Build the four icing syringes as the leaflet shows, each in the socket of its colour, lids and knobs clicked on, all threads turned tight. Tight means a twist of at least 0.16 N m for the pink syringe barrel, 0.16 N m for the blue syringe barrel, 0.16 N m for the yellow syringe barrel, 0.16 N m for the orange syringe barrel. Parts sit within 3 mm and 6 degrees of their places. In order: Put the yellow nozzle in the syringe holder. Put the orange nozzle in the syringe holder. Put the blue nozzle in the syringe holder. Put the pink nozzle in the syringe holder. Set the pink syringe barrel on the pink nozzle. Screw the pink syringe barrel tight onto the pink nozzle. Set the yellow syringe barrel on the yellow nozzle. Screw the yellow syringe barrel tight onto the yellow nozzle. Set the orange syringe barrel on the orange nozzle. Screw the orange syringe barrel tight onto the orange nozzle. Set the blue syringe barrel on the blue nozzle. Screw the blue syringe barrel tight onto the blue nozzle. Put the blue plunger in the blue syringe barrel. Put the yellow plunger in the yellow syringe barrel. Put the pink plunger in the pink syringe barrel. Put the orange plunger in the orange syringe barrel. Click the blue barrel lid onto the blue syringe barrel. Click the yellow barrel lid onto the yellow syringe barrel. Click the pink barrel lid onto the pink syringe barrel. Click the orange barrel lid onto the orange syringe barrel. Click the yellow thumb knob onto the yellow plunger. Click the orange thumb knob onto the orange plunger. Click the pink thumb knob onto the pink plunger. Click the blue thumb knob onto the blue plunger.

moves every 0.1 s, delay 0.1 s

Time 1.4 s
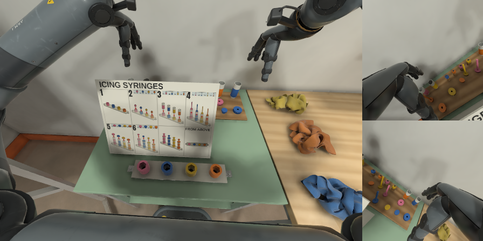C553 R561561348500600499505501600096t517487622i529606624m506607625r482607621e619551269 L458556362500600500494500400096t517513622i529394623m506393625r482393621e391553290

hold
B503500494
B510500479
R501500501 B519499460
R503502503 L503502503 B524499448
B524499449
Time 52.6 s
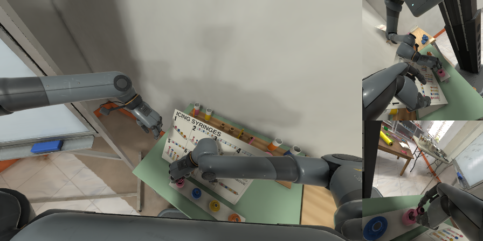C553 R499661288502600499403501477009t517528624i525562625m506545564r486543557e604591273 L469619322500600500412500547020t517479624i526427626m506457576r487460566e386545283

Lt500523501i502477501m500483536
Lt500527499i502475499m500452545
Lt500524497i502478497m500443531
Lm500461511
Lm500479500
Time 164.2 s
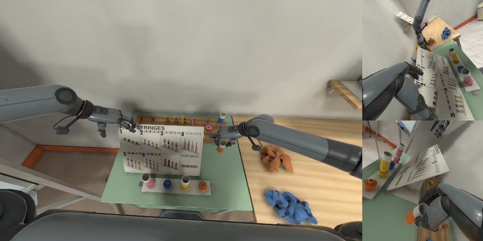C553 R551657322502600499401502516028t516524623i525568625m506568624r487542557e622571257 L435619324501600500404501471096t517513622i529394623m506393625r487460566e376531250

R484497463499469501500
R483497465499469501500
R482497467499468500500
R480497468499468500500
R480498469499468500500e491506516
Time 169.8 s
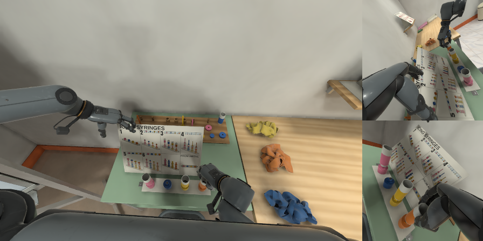C553 R526664286501600498472502596028t517524624i525568625m506568624r486543556e590608196 L435619324501600500404501471096t517513622i529394623m506393625r487460566e376531250

R501503501501551499500
R501502500500542499500
R501502500500531499500t501515497i499492498m500494498
R500502500500517499500t500505499i500497499m500498499
Rt500499500i500501500m500501500
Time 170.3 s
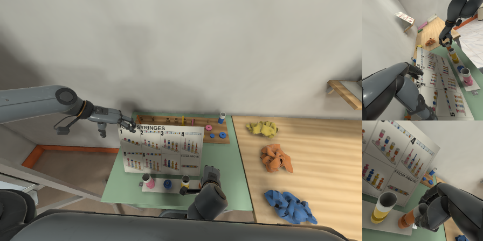C553 R526663286502600499537501593029t516523624i525568625m506568624r486543556e561612186 L435619324501600500404501471096t517513622i529394623m506393625r487460566e376531250

R501502500500501500500t501499500i500501500m500501500
R501502500500499500500t501499500i500502500m500502500
R500500500500489500500t501498500i500503500m500502500e518500502
R499498500500477500500t500495500i501507500m500506500r500499502
R500498500500464500500t500495500m500506500r500499505
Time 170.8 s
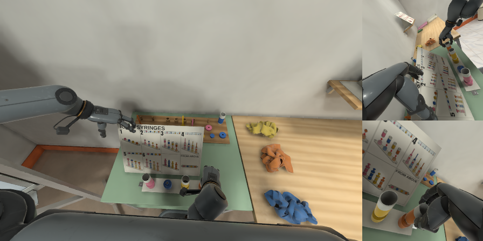C553 R526663286502600499521501598037t517519624i526573625m506572624r486543557e568612187 L435619324501600500404501471096t517513622i529394623m506393625r487460566e376531250

R501499500499454500500t500497500r500497506e569489523
R501500500499450501500r500498506
R501500500499450501500m500501501r500499505
R500499500500450501500r500500504
R499499500499450501500
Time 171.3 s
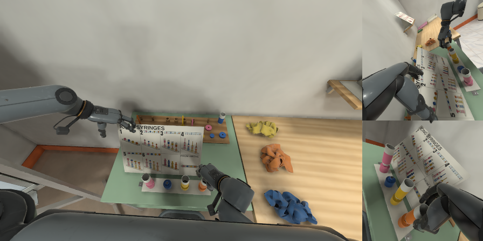C553 R526664286502600499436502576045t517516624i526577625m506577625r487540566e605601209 L435619324501600500404501471096t517513622i529394623m506393625r487460566e375531250

R500499500499450501500
R502500500499450501500
R502500500498450500500e517461576
R502499501498450500500
R500498500498449500500e492487557
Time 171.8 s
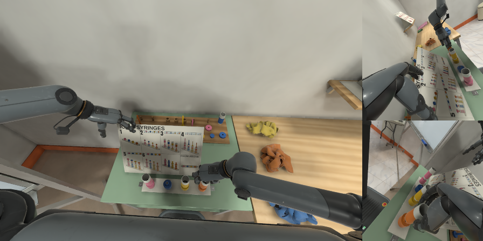C553 R528664286503600499400503493045t517516624i526577625m506577625r487540567e620581249 L435619324501600500404501471096t517513622i529394623m506393625r487460566e375531250

R499498499499449500500
R499499499498449501500
R500499499498449500500
R500499500499449500500
R500500500499449500500
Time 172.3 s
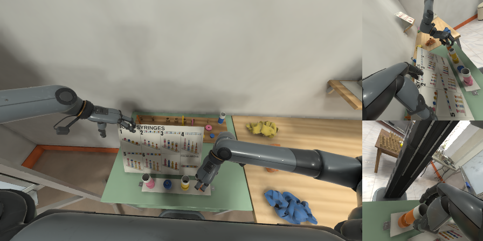C553 R528663286501600499448500414045t517516624i526577625m506577625r487540567e609583271 L435619324501600500404501471096t517513622i529394623m506393625r487460566e376531250

R500500500499449499500
R500500500499449499500
R500500500500449499500
R500499500500450499500t500503500i500497500m500497500
R500499500500458499500t500506500i500495500m500494500
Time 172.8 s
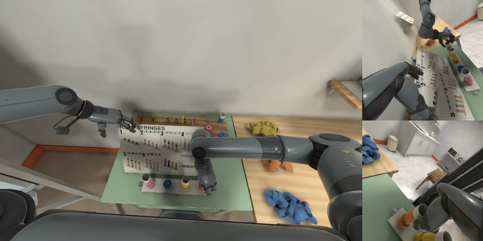C553 R529663286501600498539498408043t517517624i526576625m506576625r487540567e594585287 L435619324501600500404501471096t517513622i529394623m506393625r487460566e376531250

R500500501500469499500
R499500500500483500500t500505500i500495500m500494500
R500500500t500504500i500495500m500494500
Rt500499500i500495500m500497500
R500500500t500501499i500499500m500498499
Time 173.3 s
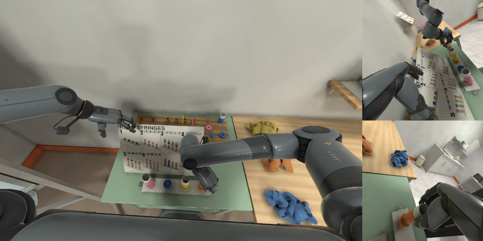C553 R529663286501600498564498423032t517521624i525569625m506569625r487540567e589584290 L435619324501600500404501471096t517513622i529394623m506393625r487460566e376531250

Rt500510498i500498499m500496498r500500499
Rt501518496i500495498m500493497r500500497
Rt502522495i499492498m500491497
Rt502520495m500490496r500500497
Ri499491498r500500497
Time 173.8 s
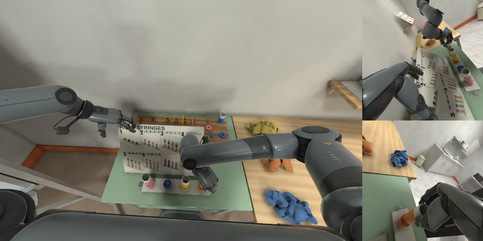C553 R528663286502600498564498423028t517524623i525569624m506569625r487540563e589584290 L435619324501600500404501471096t517513622i529394623m506393625r487460566e376531250

Rr500500497
Rr500500497
R500500500500503500500
R500500500500514500500m500490497r500501497
R500500500500526500500
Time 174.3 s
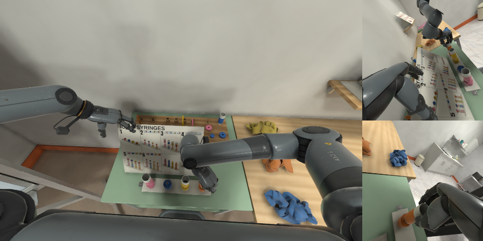C553 R529663286502600498557498418028t517524623i525568624m506568625r487540559e590585289 L435619324501600500404501471096t517513622i529394623m506393625r487460566e376531250

R500500499500538500500e520500486
R500500499500547500500r500501499
R500500499500550500500
R500500500500551500500
R500500500501550500500
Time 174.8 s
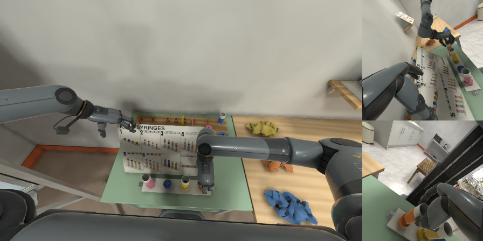C553 R528663286502600498476499403028t516524623i525568624m506569625r487542557e604585278 L435619324501600500404501471096t517513622i529394623m506393625r487460566e376531250

R499500500501550500500
R499500500500551500500
R500500500500551501500e526489461
R500500500501550501500
R500501500501550500500
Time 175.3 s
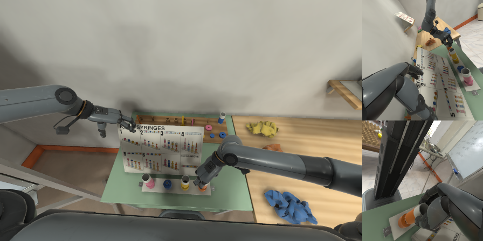C553 R528664286503600498404502472028t516524623i525568624m506569625r487542557e618581258 L435619324501600500404501471096t517513622i529394623m506393625r487460566e376531250

R500501500501551500500
R499500499502551501500
R498500499502550501500e492532429
R498500499501550500500
R499500500501551499500
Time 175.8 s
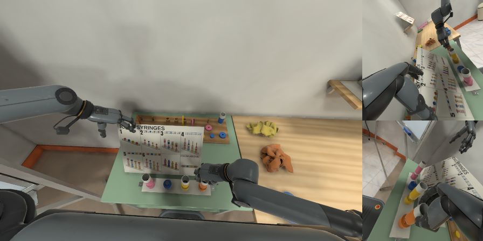C553 R526664286501600497416503554028t516524623i525568624m506569625r487542557e616592225 L435619324501600500404501471096t517513622i529394623m506393625r487460566e375531250

R500500501502551499500
R501500501502551499500
R500500500501551498500t504519495r500501499
R500500500501551498500e420522456
R500500501501548498500
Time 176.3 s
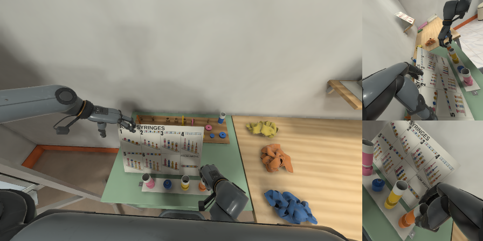C553 R526664286501600498505502600028t517524623i525568624m506568625r486543556e581610192 L435619324501600500404501471096t517513622i529394623m506393625r487460566e376531250

R500500501501540499500
R500500500501528499500t502512498i500494499m500493498
R500500500500514499500t500503500i500499500m500498500
Rt500499500i500501500m500501500
R500500500t500499500i500502500m500502500
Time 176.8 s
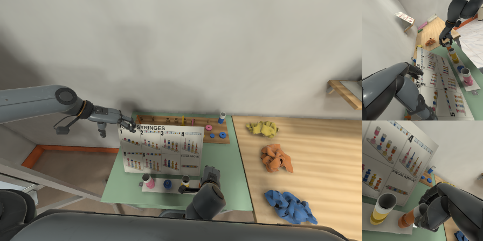C553 R526664286502600498538501592032t517522624i526570625m506570625r486543556e562613187 L435619324501600500404501471096t517513622i529394623m506393625r487460566e376531250

R500500500500497500500t500499500i500502500m500502500
R499500500500486500500t500498500i500502500m500503500
R500500500500474500500t500494500i501506500m500507500r500499503e540495506
R501500500500462500500t500495500r500499505
R501500500500453501500t500497500r500499505
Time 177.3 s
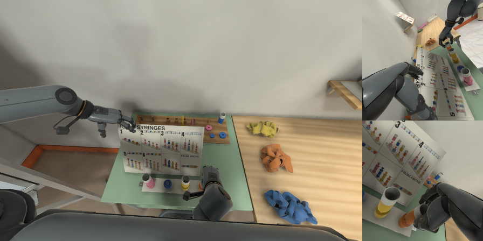C553 R526664286502600498494502600044t517517624i526576625m506577625r487542560e577611190 L435619324501600500404501471096t517513622i529394623m506393625r487460566e376531250

R500499500500450501500r500499506e577480540
R500499500499450501500r500499505
R499499500499449501500r500499504
R499499500499449501500
R500499500499450501500r500500501
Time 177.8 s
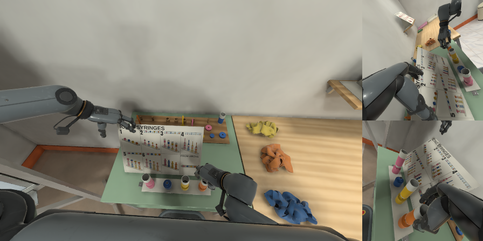C553 R526664286503600499415503552045t517516624i526577625m506578625r487540566e614595220 L435619324501600500404501471096t517513622i529394623m506393625r487460566e376531250

R502500500499450501500e527456577
R502500500499450500500
R501499500499450500500e499475564
R501499500498450500500
R499498499498450500500
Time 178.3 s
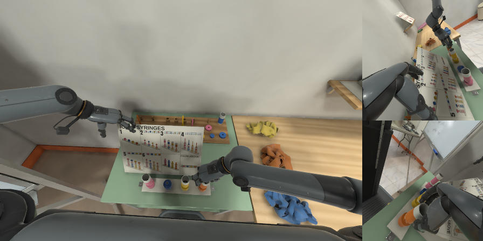C553 R528664286502600500407502462045t517516624i526577625m506578625r487540566e619579256 L435619324501600500404501471096t517513622i529394623m506393625r487460566e376531250

R499498499498449500500
R500499500499449500500
R500500500499449500500
R500500500499449500500
R500499499499449499500
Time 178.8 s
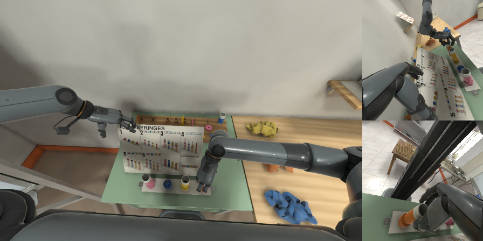C553 R528664286501600499468500405045t517516624i526577625m506578625r487540566e606583277 L435619324501600500404501471096t517513622i529394623m506393625r487460566e376531250

R500499499499449499500
R500500500500449499500
R500500501500452499500t500504500i500496500m500495500
R500500501500461499500t500506500i500495500m500494500
R500500500500472499500i500495500m500494500
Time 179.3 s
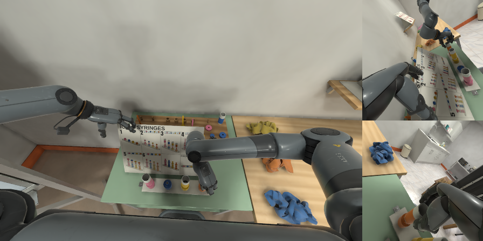C553 R529664286501600499552498415038t517519624i526573625m506574625r487540566e591583290 L435619324501600500404501471096t517513622i529394623m506393625r487460566e376531250

R500499499500485500500t500505500i500495500m500494500
Rt500504500i500495500m500494500
R501500500t500501500i500495500m500494500
Rt500505499i500498500m500497499
Rt501514497i500496499m500495498r500500498
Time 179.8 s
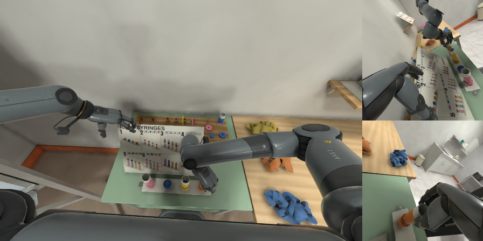C553 R529663286501600499563498422031t517521624i525568625m506567625r487540566e589583291 L435619324501600500404501471096t517513622i529394623m506393625r487460566e376531250

Rt502522494i499493498m500493496r500500497
Ri499492497m500491496r500500497
Rt501521495i499489497m500489496r500500497
Rt501520495r500500497
Rr500500497
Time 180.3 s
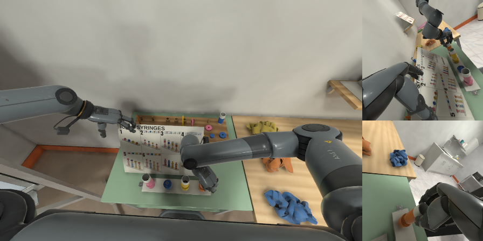C553 R529663286502600499563498422028t516524623i525569624m506568625r487540561e589583291 L435619324501600500404501471096t517513622i529394623m506393625r487460566e376531250

Rr500500497
R500500500500507500500
R500500500500519500500r500501498
R500500499500532500500
R500500499500542500500
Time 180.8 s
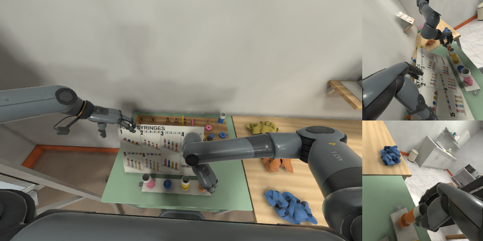C553 R528664286502600499532498405028t516524623i525568624m506568625r487541558e593584288 L435619324501600500404501471096t517513622i529394623m506393625r487460566e376531250

R500500500500548500500t503521495r500501499
R500500500500550500500e530496475
R499500500500550500500
R499500500500550500500
R500500500501550500500
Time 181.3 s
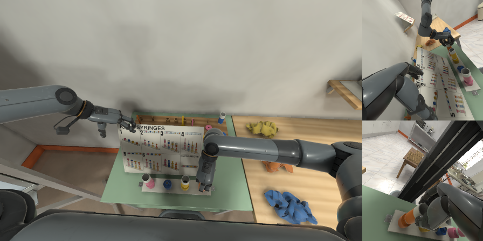C553 R528664286502600498450500413028t516524624i525568624m506568625r487542557e608583274 L435619324501600500404501471096t517513622i529394623m506393625r487460566e376531250

R500500500501550501500
R500500500501550501500
R500500500501551501500
R499501499501550501500
R499500499501548501500
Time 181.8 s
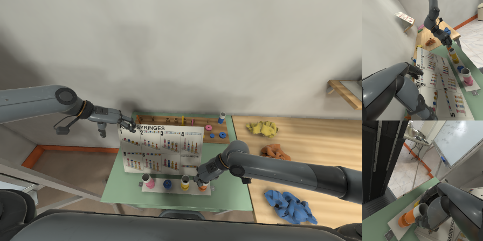C553 R528664286502600498400502490028t516524624i525568624m506568625r487542557e620580251 L435619324501600500404501471096t517513622i529394623m506393625r487460566e376531250

R499500499501548501500t504521494r500501499
R498500500501549500500
R498500500501550500500
R499500500502550499500
R500500500502551499500
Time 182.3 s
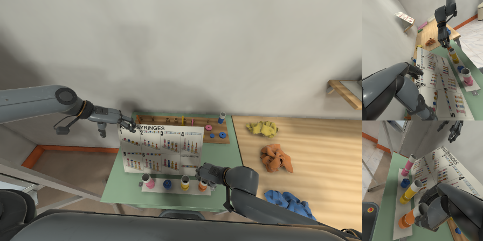C553 R526664286501600497432503573028t517524624i525569625m506568625r486543556e611598216 L435619324501600500404501471096t517513622i529394623m506393625r487460566e375531250

R500500501502551499500
R500500501501551498500
R500500501501551498500e421522460
R500500501501546499500
R500500500501536499500
